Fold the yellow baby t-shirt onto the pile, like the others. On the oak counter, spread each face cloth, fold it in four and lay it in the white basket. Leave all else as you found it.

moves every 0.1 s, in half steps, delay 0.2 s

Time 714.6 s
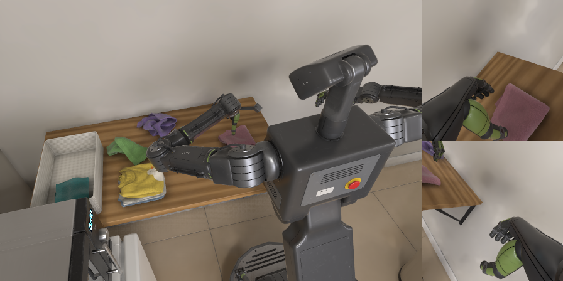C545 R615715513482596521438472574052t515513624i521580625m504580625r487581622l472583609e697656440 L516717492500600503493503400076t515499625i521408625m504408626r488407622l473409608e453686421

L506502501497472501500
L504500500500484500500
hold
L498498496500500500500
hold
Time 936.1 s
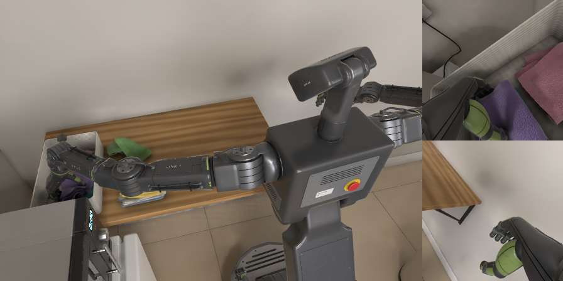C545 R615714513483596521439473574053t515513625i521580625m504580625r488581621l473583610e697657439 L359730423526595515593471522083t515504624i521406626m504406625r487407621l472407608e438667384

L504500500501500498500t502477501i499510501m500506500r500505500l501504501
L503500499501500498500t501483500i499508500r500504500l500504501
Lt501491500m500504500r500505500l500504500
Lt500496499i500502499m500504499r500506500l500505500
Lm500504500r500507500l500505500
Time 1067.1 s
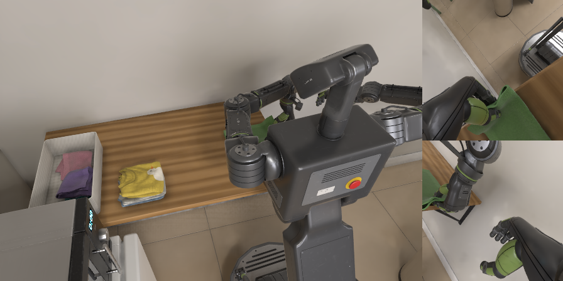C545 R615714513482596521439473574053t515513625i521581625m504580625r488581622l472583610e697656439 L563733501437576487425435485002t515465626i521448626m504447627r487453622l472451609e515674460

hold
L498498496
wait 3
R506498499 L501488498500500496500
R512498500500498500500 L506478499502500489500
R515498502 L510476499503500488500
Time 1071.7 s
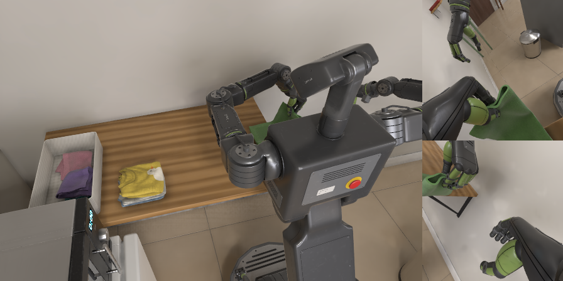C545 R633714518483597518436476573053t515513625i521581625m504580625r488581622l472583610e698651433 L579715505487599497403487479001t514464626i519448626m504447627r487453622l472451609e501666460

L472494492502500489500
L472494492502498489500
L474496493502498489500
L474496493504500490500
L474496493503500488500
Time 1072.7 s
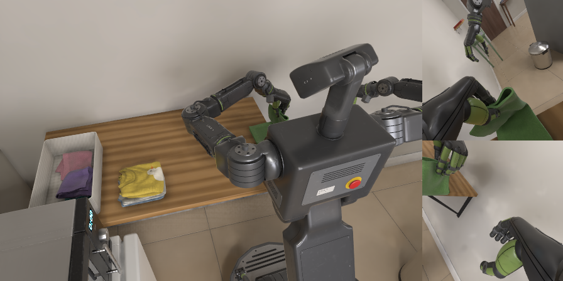C545 R633714518483597518436476573053t515513625i521581625m504580625r488581622l472583610e698651433 L566714503509600502403509476001t514463626i519448626m504447627r487453622l472451609e480674451

L475506492504500486500
L475506492503500488500
L474508493503500488500
L475510492503500488500
L476508490503500488500
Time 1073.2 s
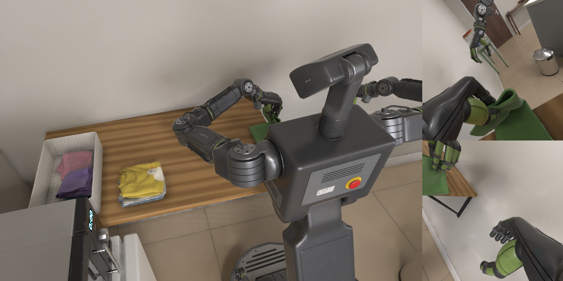C545 R633714518483597518436476573053t515513625i521581625m504580625r488581622l472583610e698651433 L560715502520598505405521477001t514463626i519448626m504447627r487453622l472451609e472680444

L477510491503502488500
L476512493503500488500
L476512493503500488500
L478514494503500488500
L481516493503500488500
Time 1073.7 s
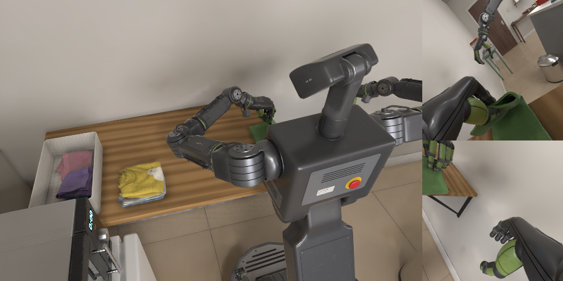C545 R633714518483597518436476573053t515513625i521581625m504580625r488581622l472583610e698652433 L554718500531595507408532478001t514463626i519448626m504447627r487453622l472451609e467687437

L481516493503500488500
L481516493502500489500
L483518494502500492500
L485518493502500492500
L487518494502500492500
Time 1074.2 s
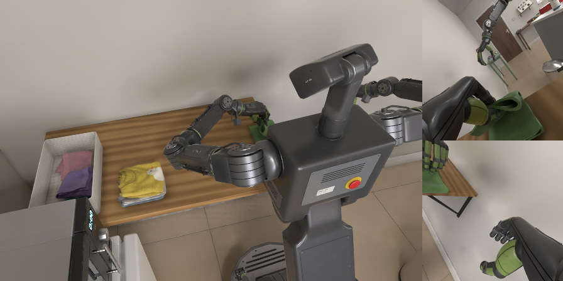C545 R633714518483597518436476573053t515513625i521581625m504580625r488581622l472583610e698652433 L549723499543590510413544479001t514463626i519447626m504447627r487453622l472451609e465694430

L489520495
L493512496501500498500
L498502496501500498500
hold
hold
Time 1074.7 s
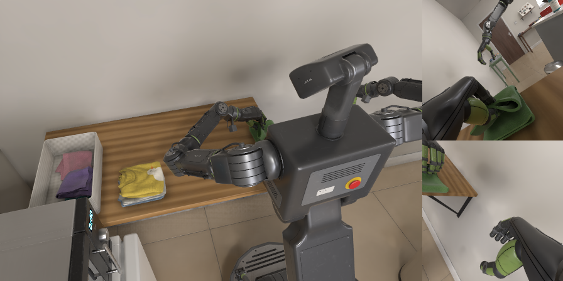C545 R633714518483597518436476573053t515513625i521581625m504580625r488581622l472583610e698652433 L546728498546588511415548479001t514463626i519447626m504446627r487453622l472451609e465698426

L500504496
L502508497
L502510497
L502510497
L500512496
L500510496
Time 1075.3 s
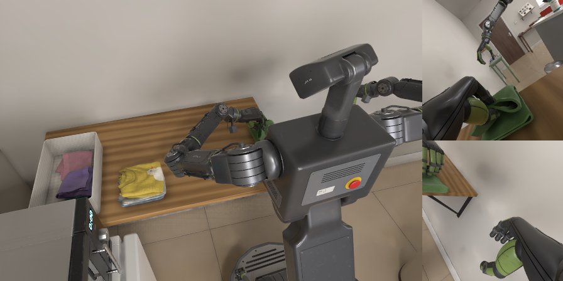C545 R633714518483597518436476573053t515513625i521581625m504580625r488581622l472583610e698652433 L547730498547588511415548479001t514463626i519447626m504446627r487453622l472451609e465699425

L499506497
hold
hold
hold
L495496497t503478492i501512495m501506496r500497500l500498500
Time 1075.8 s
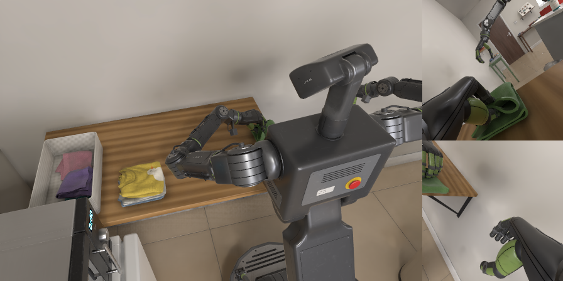C545 R633714518483597518436476573053t515513625i521581625m504580625r488581622l472583610e698652433 L547732498547588511415548479001t514463626i519447626m504446627r487453622l472451609e466701425

L490494496t502494497i502498499m500494498r499489501l498488502
L489494495t501513499i501483500m500486499r499480501l499477501
L490496494t500520499i500479500m500483499r500478500l501476500
L490496494t500521500i500482499m500486500r501486499
L489494495t500511500i500490499m500490500r501491499l502492499
L489494495t500503500r501494499
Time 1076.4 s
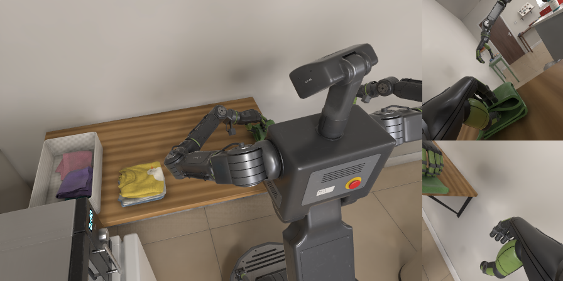C545 R633714518483597518436476573053t515513625i521581625m504580625r488581622l472583610e698652433 L545732497547588511415548479024t515473625i521433626m504434626r486434623l471430611e465700424

L489494495i500499500l500498499
L490496496r500498500
L490496496
L489494495
L490494494
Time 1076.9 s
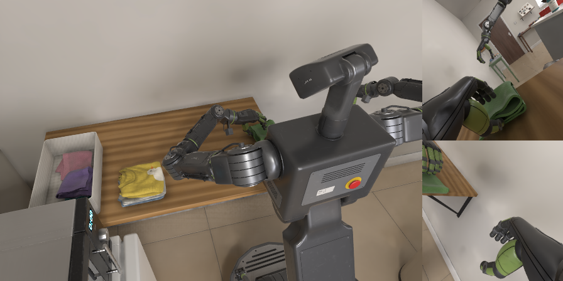C545 R633714518483597518436476573053t515513625i521581625m504580625r488581622l472583610e698652433 L543731497547588511415548479044t515483625i521424626m504424626r488424621l473422609e463700423

L490494494
L489496495
L489496495
L491496495
L495496497
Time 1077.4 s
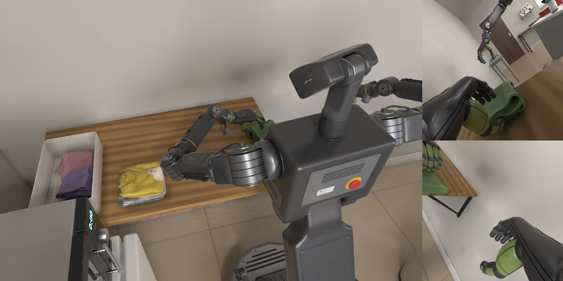C545 R633714518483597518436476573053t515513625i521581625m504580625r488581622l472583610e698652433 L540730496547588511415548479044t515483625i521424626m504424626r488423622l472421609e462699422

hold
hold
hold
hold
L484470492498498508500t500494500i500506500m500506500r500505500l500506500e479472504
L470444488496494514500e462448500
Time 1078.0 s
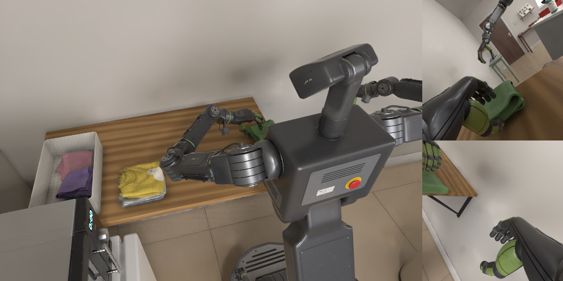C545 R633714518483597518436476573053t515513625i521581625m504580625r488581622l472583610e698652433 L539729496547588511415548479044t515483625i521424626m504424626r488423622l472421609e462699421

L464442490496486514500t500495500i500506500m500506500r500505500l500506500
L465456488495480511500t500497499i500502499m500502499r500503500
L466466491494476510500t500491498i500505499m500503499r500502500
R499498497 L467470492495474509500t500498500i500502500
L467472492495472509500t500494499i500504500m500502500
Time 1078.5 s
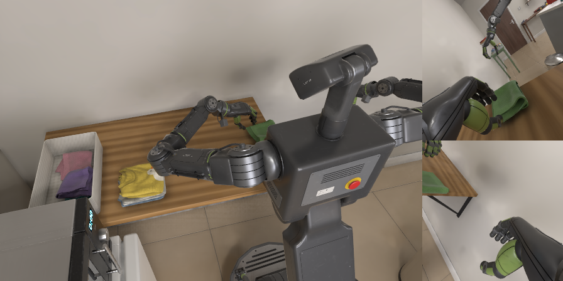C545 R633714518483597518436475573053t515513625i521581625m504580625r488581622l472583610e698652433 L530718494535593513413537467030t515476624i521431625m504431625r488430622l472429609e453689419

L467474492495472509500t500503501i500498501m500499501
L467476492495472509500
L467480492495472509500i500497500m500499500
L467482492495474509500
L467482492495474509500
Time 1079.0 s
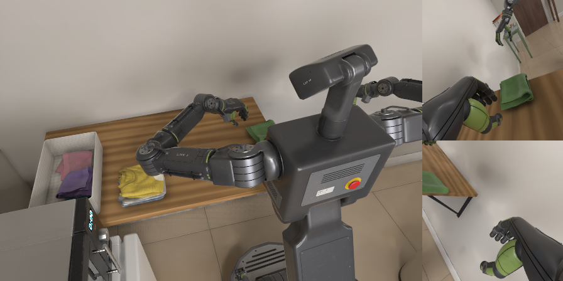C545 R633714518483597518436476573053t515513625i521581625m504580625r488581622l472583610e698652433 L522712493525596515421529446027t515473624i521432626m504431626r488430622l472429609e446680412

L467484492495472509500
L466486491494472506500
L466486491496472502500
L467486492497470501500
L469488490496470502500
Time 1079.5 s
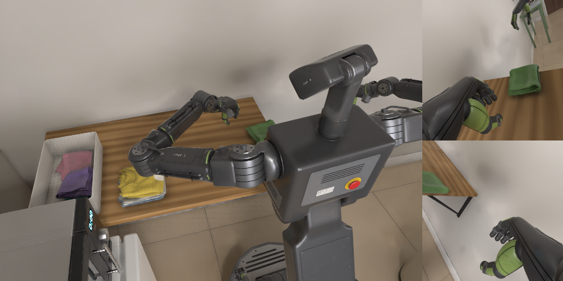C545 R633714518483597518436476573053t515513625i521581625m504580625r488581622l472583610e698652433 L512708491513598515438520424028t515475624i521431625m504431625r488430622l472429609e443674407

L469488490496472502500
L469488490496472500500
L470490491496470500500
L470490491497470501500e494486487
L470490491497472501500
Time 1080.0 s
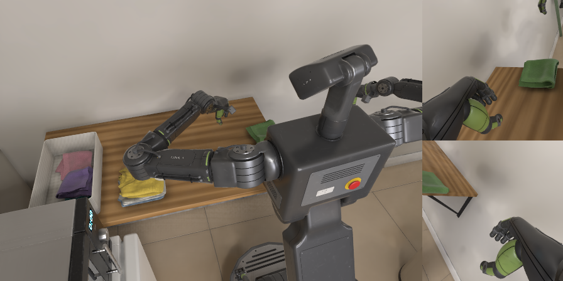C545 R633714518483597518436476573053t515513625i521581625m504580625r488581622l472583610e698652433 L504705489509599515459517410028t515475624i521431625m504431625r488430622l472429609e441672402

L469490490496472502500
L469492490496472502500
L469492490497470501500
L467492489497470501500
L465490488497472501500
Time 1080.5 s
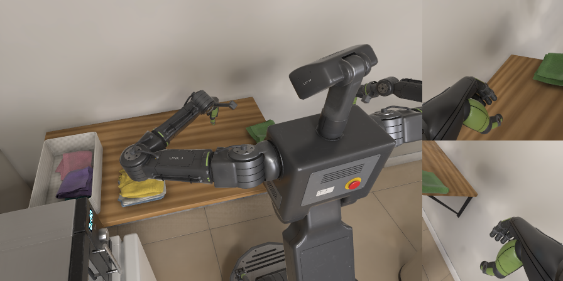C545 R633714518483597518436476573053t515513625i521581625m504580625r488581622l472583610e698652433 L494703487503599513488513402028t515475624i521431625m504431625r488430622l472429609e440669399

L465490488496472500500
L464492490494472501500
L462492489496472502500
L461492488497470501500
L459492487497470501500
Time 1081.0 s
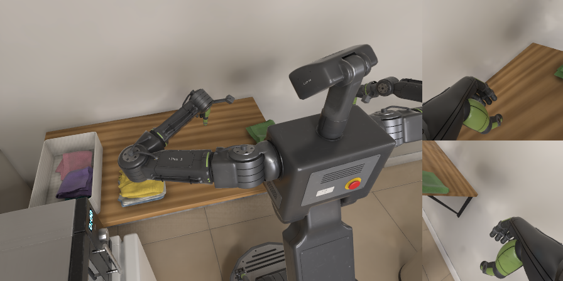C545 R633714518483597518436476573053t515513625i521581625m504580625r488581622l472583610e698652433 L485701484500600509516509402028t515475624i521431625m504431625r488430622l472429609e439668397

L456492487497472501500
L453492485497472501500
L449492483498470499500
L445492483499472497500
L440492480501472498500
